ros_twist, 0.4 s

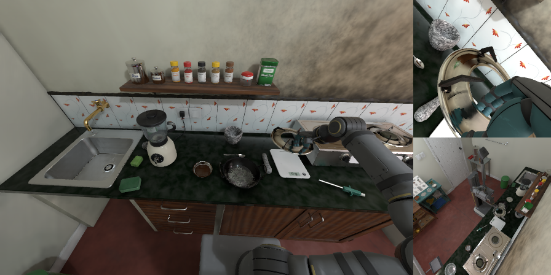R 471 -222 258, -4 0 -100, 100 0 -4, 31, tips 13 17 104, 17 60 105, 4 61 105. Base. Head 3 41. Camera 24 163 698, 75 4 -66, 5 -100 0

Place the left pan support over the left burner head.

twist: {linear: {x: 0.001, y: -0.002, z: 0.000}, angular: {x: 0.00, y: 0.00, z: 0.00}}
gripper: {position: 0.017}
thumb: {thumb_x: -0.003, thumb_y: -0.001, thumb_z: 0.000}
index: {index_x: 0.000, index_y: 0.000, index_z: 0.000}
middle: {middle_x: 0.000, middle_y: 0.000, middle_z: 0.000}
cmd_vel: {linear: {x: 0.051, y: -0.292}, angular: {z: 0.001}}
head: {pan: 0.00, tilt: 0.00}
